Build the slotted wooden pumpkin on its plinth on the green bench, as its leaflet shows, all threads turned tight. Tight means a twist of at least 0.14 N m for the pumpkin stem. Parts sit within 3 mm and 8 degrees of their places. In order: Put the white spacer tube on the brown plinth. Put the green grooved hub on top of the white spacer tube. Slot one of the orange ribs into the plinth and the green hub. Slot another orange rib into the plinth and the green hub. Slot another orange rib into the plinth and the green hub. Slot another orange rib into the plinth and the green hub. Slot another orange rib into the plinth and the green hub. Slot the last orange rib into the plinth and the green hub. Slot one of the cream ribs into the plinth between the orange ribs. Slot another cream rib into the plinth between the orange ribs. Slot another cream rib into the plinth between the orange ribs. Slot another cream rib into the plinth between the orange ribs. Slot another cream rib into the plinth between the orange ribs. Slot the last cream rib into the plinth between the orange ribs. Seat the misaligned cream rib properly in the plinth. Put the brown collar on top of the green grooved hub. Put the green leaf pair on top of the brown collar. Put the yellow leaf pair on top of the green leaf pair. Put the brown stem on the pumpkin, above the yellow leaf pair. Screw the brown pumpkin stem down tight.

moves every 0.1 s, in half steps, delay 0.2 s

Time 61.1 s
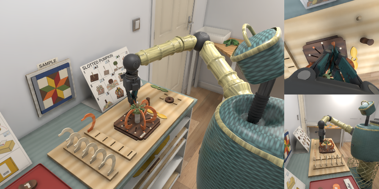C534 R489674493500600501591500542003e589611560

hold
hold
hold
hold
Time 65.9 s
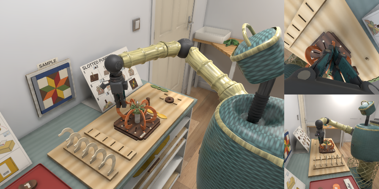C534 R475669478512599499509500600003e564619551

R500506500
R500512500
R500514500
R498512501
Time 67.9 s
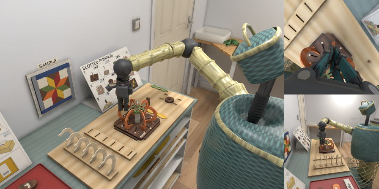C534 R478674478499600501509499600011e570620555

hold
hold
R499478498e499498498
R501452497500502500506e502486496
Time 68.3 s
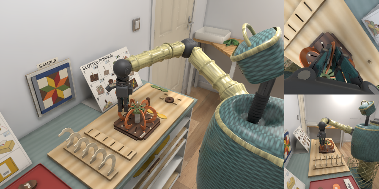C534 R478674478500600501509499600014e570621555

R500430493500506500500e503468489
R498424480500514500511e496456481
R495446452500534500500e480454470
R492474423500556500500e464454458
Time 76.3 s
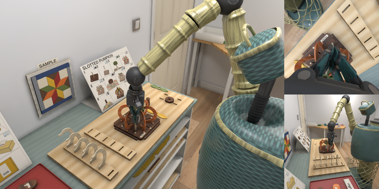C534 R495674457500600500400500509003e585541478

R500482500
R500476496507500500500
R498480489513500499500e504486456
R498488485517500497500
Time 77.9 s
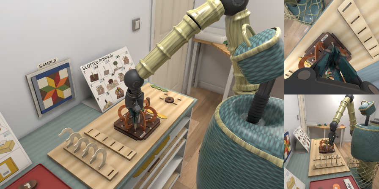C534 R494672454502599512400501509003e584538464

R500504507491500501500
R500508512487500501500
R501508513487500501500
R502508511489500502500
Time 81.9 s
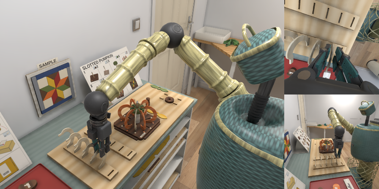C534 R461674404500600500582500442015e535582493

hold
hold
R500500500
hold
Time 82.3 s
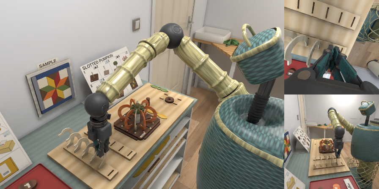C534 R461674404500600501582501442003e534583492

hold
R500480500
R500454500
R504420502500502500500e523472503
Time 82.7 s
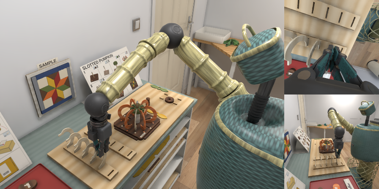C534 R461674404500600500582500442003e534583493

R511394510500508500500e536462507
R523382528500520500500e556448513
R540386544501534502500e575440521
R557408566502548503500e595434532
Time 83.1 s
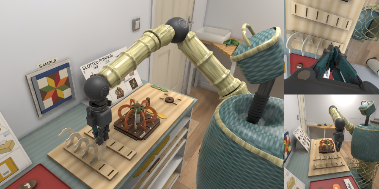C534 R463655405499600500579501438003e540576493

R571438581502560503500e609438540
R578468586501566502500e613446543
R579492588501566502500e613454538
R578500591502566503500e613460536
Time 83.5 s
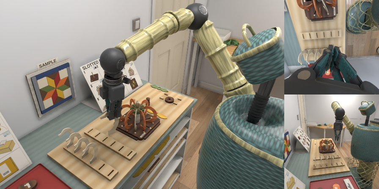C534 R476637420496600502549504413003e561562501

R579500593500568504500e619464533
R581500592499568505500e620468527
R579502588499568505500e619474521
R575500586500566504500e617478515
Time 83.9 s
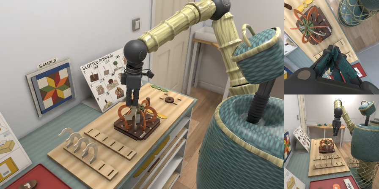C534 R493637440493600504500504400003e586553509

R572504580500562504500e602498531
R560524567500550504500e569518547
R542550552499536503500e541518534
R521574527500520500500e506510515
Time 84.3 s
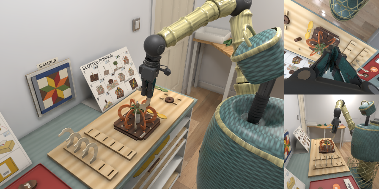C534 R510638458490599506454501411003e612550515

R508588507500510500500e478506506
R503596501e463506503
R501594502e459508501
R500570500e468508500
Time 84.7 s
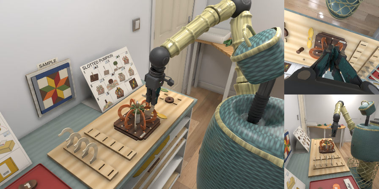C534 R514655464491599507442500419003e614553520

R501542497e478506501
R502520499e488502500
R500508500e496500500
Re499500498
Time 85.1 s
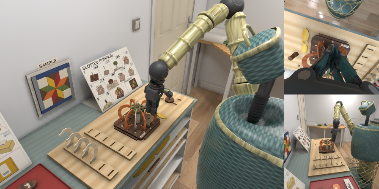C534 R514668464490599507442500419003e607555520

hold
hold
hold
R500504496503500501500
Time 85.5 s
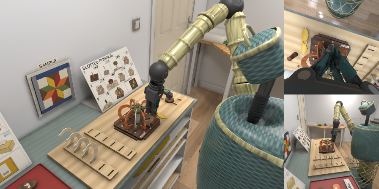C534 R514669464490599507442500419003e607555520

R499510494504500500500
R500512496
R499510498
R502508499
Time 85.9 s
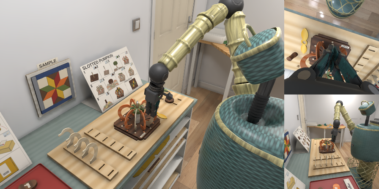C534 R514670463491599509442502419003e605554518

R503504498499500498500
R500502500497500495500
R493504504493500492500e485522525
R491508508491500489500e480528530
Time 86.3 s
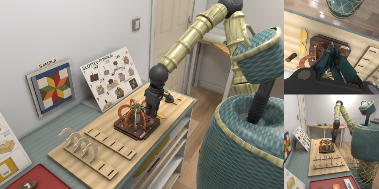C534 R514672463491599508442502419003e604553518

R489510509491500489500e479524524
R491508505495500491500e482518517
R493504504497500495500
R497502502
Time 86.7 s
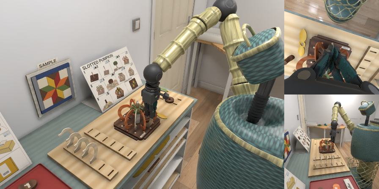C534 R512673464499600502442501418003e600558523

hold
R499502498
hold
R500502500501500502510
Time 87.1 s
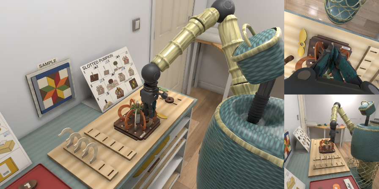C534 R512674465500600501442501418003e599560525

R500502500501500502508
hold
hold
hold
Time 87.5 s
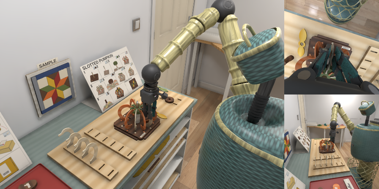C534 R512674465500600502442501418016e599560524

hold
hold
hold
hold
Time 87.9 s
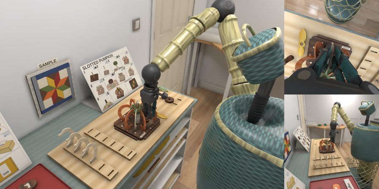C534 R512674465500600502442501418014e599560524

R500474500
R497446499500500500508
R493424492500494500500e525492499
R481418483500486500510e511496498
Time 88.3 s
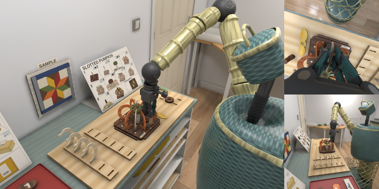C534 R512670465500600502442501418014e600559524

R457442462499470498500e467502491
R432474440499452498500e421512484
R412498424499438498500e387522478
R401508414500430500500e371534473
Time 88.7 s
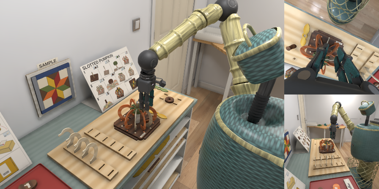C534 R505656459500600501457501410028e601558523

R399512411500426500500e368542468
R399512411500424500500e369548463
R398512409498424501500e376552459
R398512409498426501500e382556453
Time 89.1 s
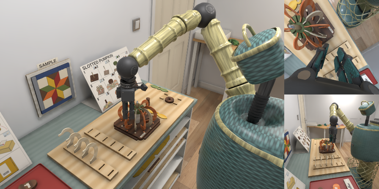C534 R484657441501600502509502400028e574564517

R399512411498426501500e387560446
R403512413498428501500e397560442
R421510428499440503500e419552448
R440512445499454503500e439542459
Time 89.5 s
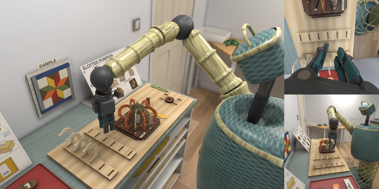C534 R462659421501600501561500421028e548576506

R466526469499474503500e461530477
R483544487499488503494e477524493
R495556496e485524502
R499560498498500501490e486522504
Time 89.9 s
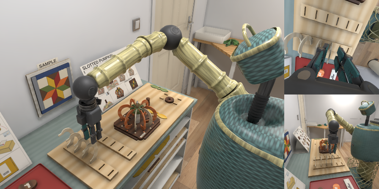C534 R451663412500600501581500441028e534586497

R500544500e490516503
R500524500501500502472e495510503
R502510499e498504501
R502504499500500500500
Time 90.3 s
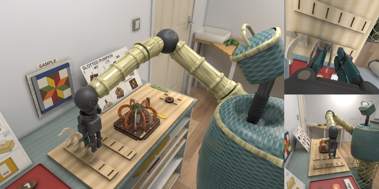C534 R450674411500600501581500442026e531590497

hold
hold
hold
R500474500
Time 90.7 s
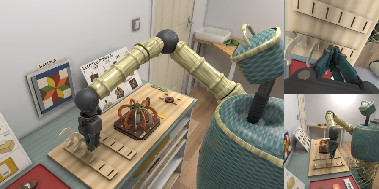C534 R451675411500600501581501442003e530591497

R501444502
R505406504e525466499
R511380510500502500500e534458503
R523372528500506500500e550450517
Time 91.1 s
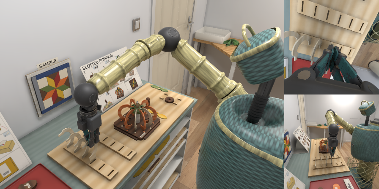C534 R451666411500600501581501442003e532588497

R542382547498510501500e567448535
R562420570499514503500e581458559
R577462587499518503500e590472579
R584488597498520501500e596484590
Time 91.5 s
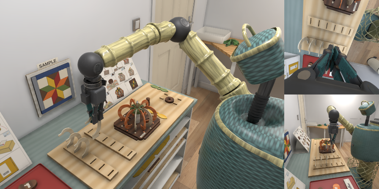C534 R458640419498600500578502437003e543578501

R588496599497520502500e602490591
R589500601497520502500e607496588
R589500601498520501500e611502583
R589502601498520501500e614510577
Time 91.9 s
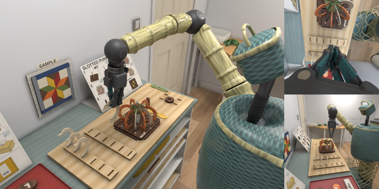C534 R476637440495600499568503427003e565573520

R588502599498520501500e618516572
R588500599498520501500e621522568
R588500599498520501500e621528564
R581500592498520501500e616532555
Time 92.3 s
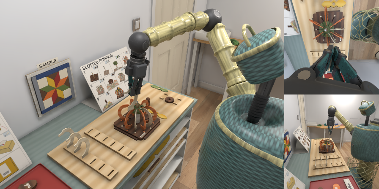C534 R496637462492600497556503417003e590575537

R572502580498518501500e602534544
R554510561498512501500
R535524540499508498500
R517556520
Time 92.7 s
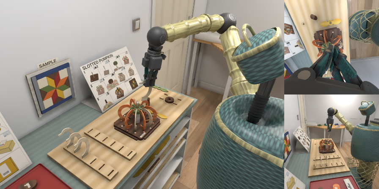C534 R513637481489599496544502410003e616582550

R504588507e498528520
R500602500e487534521
R500602500e484534521
R500584500e489526518
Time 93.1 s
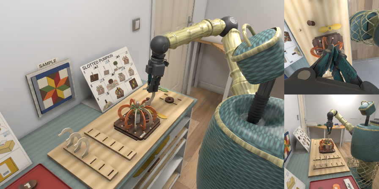C534 R516652485490599497542501409003e621588554

R502560499e491520512
R502532499
R500512500
hold
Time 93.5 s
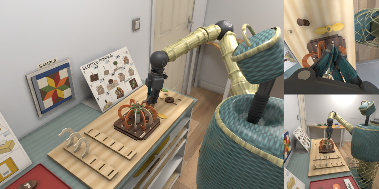C534 R516668485490599496542501409003e618594558

hold
R499500498
hold
R498500497
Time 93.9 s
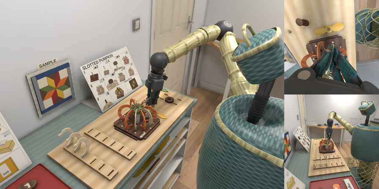C534 R516669485490599496542501409003e618595558

hold
hold
hold
R502506499499502503500
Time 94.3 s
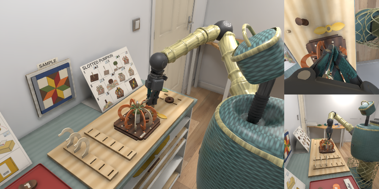C534 R516669485490599496542501409003e617594558

R502512496
R502514496501500502500
R502512499
R503508501
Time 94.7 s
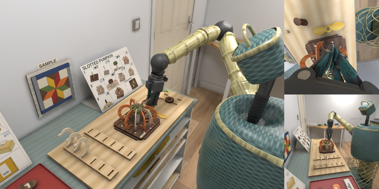C534 R516671485489599496541501409003e618595558

R503502501501500497500
R499502498501500495500
R493504495504500491500
R490508494507500489500
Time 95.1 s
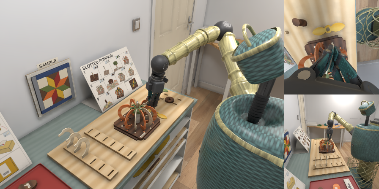C534 R517672485489599497541502409003e617595558

R487510494507500489500
R488508495504500491500
R494506497501500495500
R496504498501500497500
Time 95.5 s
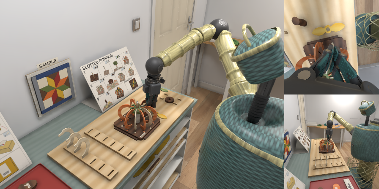C534 R514674484498600501541502409003e610592555

R499504498
hold
hold
R500504500500500500510
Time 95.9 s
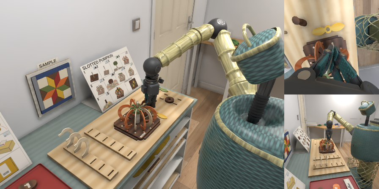C534 R514674483500600502541502409003e607591554

R499504498500500500508
hold
hold
hold
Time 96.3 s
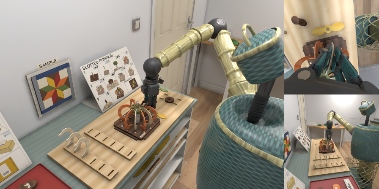C534 R514675483500600502541502409014e607591554

R500500500
hold
hold
hold
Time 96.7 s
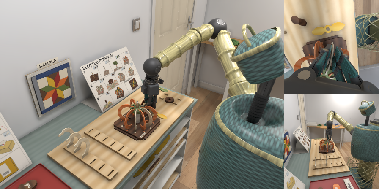C534 R514675483500600502541502409014e607591554

hold
hold
R500498500
hold
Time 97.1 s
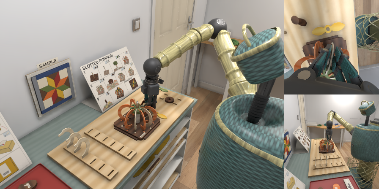C534 R514675483500600502541502409014e607591554

hold
R500494500e502506503
R500468500e509496499
R499438498500500500510e516480491
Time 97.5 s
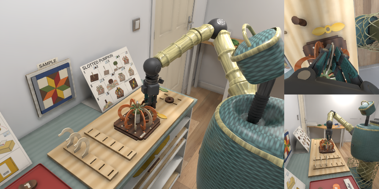C534 R514674483500600502541502409014e607591554

R492410491500498500500e511468482
R479400480500496500514e497464474
R457434462500492500500e458466467
R433474442500486500500e420474461
